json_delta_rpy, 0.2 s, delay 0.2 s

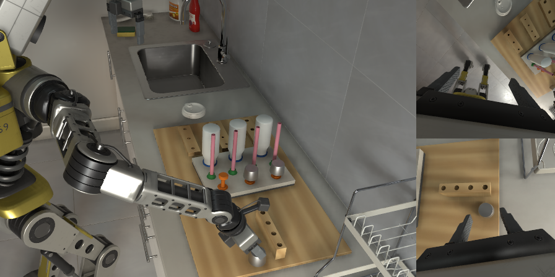R 208 -695 83, 48 -19 -86, -37 -93 0, 62. L 400 -50 396, 0 0 -100, 0 -100 0, 110. Base. Camera -454 -1072 949, 63 51 -58, 64 -77 2

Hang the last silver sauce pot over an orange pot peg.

{"right": {"position": {"x": 6.2, "y": -2.3, "z": -15.0}}}
